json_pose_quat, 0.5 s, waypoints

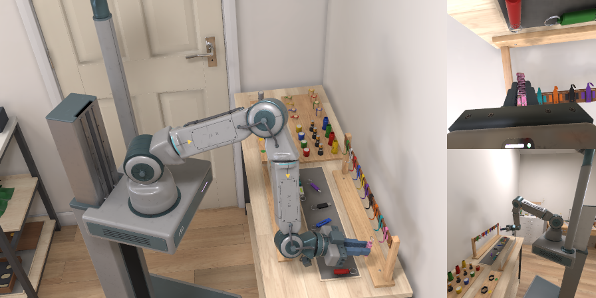R 696 27 117, 89 38 -25, -38 92 2, 16. Base. Camera 685 -926 1218, -30 73 -62, 94 32 -7
{"arm": {"position": [0.696, 0.027, 0.117], "rotation": [0.598, -0.149, 0.777, 0.127], "gripper": 0.016}, "base": [0.000, 0.000, 0.000]}

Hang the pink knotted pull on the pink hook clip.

{"arm": {"position": [0.723, 0.039, 0.105], "gripper": 0.000}}
